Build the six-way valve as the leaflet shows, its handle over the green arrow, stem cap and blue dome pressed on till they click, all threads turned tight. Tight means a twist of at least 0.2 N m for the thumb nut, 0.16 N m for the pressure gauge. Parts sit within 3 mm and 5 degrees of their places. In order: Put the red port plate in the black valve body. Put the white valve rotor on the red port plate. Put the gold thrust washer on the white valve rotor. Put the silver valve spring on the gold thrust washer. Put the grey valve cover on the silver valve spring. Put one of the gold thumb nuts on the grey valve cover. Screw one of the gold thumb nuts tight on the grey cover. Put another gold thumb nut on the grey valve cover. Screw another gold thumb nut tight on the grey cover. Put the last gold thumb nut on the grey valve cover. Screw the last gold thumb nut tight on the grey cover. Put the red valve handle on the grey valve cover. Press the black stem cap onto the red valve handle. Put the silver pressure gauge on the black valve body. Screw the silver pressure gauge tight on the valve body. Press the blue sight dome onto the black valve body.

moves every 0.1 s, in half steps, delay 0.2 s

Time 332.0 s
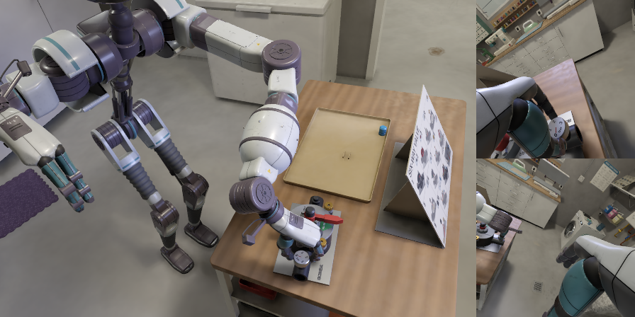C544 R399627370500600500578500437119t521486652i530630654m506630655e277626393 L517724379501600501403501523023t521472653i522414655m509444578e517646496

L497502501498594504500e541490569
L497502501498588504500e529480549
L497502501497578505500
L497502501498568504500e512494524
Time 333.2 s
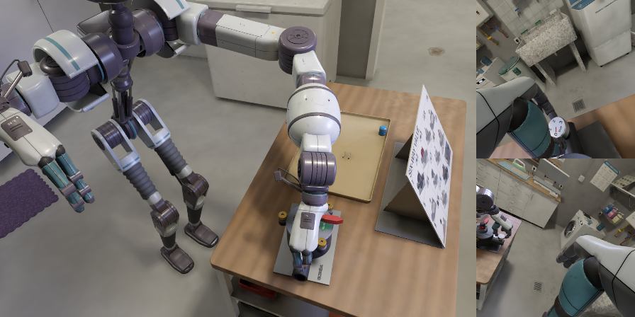C544 R399627370500600500578500437119t521486652i530630654m506630655e277626393 L518725379501600499528501596023t521471653i522412655m509444578e528650515

L499500502503580499500
L499500502501588498500
L497500501503572499500
L497498501503538499500
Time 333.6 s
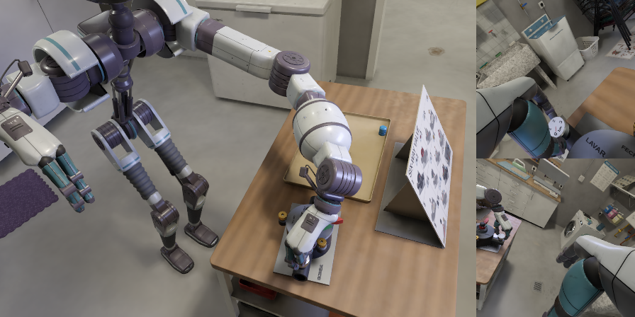C544 R399627370500600500578500437119t521486652i530630654m506630655e277627393 L518725379500600499571501570022t521471653i522412655m509444578e519663505

L499498502
hold
hold
L501500503501498498500t502494499i501507499
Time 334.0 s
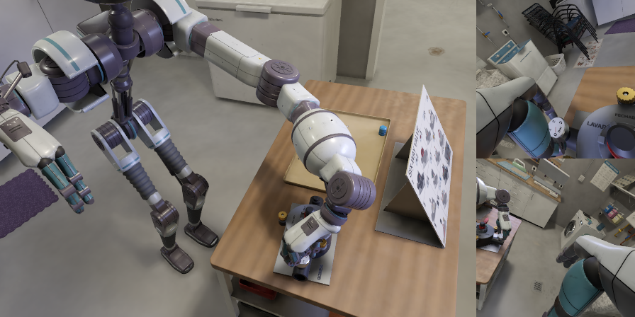C544 R399627370500600500578500437119t521486652i530630654m506630655e277627393 L517725379499600499590501543023t521472653i522413655m509444578e511661492

L501500503501494498500t501500500i500501500
L501496503501486498500t500501500i500499500
L501494503500476500500
L502496501500452500500t501501500i500499500e548500563
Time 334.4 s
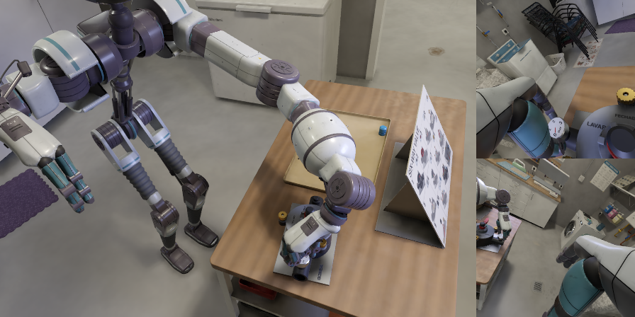C544 R399627370500600500578500437119t521486652i530630654m506630655e277627393 L517725379499600500589501545024t520472653i522412655m509444578e511661492

L502498501500428500500i500499500
L502498501500418500500t501504500i500496500
L499500502497422501500t500503500e550486578
L500498500496428500500i499497499
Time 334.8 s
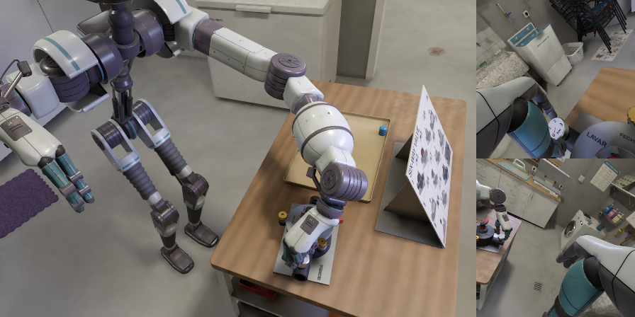C544 R399627370500600500578500437119t521486652i530630654m506630655e277627393 L517724379500600501572499570026t520474653i522410655m509444578e519662503

L500498500496432500500t500501500m500501505
L497500501497434501500i499500500m500502509e526454532
L497500501498436499500t501501500i500501500m500502509
L497498501498438499500m500500506
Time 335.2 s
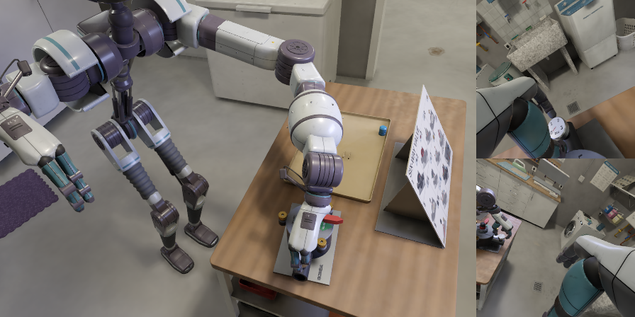C544 R399626370500600500578500437119t521486652i530630654m506630655e277626393 L518724379500600501533499594030t520476653i522407655m509444578e526658515

L497500501498438499500m500499505e504476500
L500500500498434499500
L498500499498430499500m500500503
L499500497499422497500m499500502e483500468
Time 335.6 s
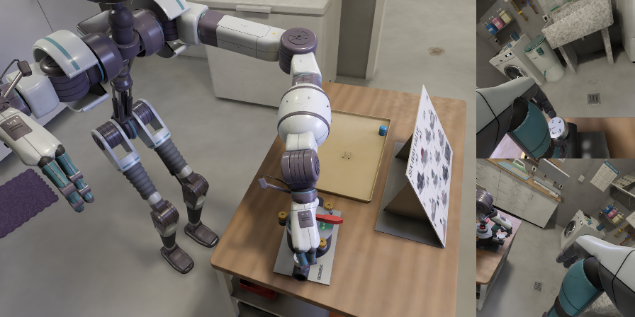C544 R399627370500600500578500437119t521486652i530630654m506630655e277626393 L517724380499600500483499599030t521477653i522407654m509446589e529650517

L497498496501410498500
L499498497501398498500m500500501e460504430
L496500498502392496500m500500501
L499500497503390495500e433514404
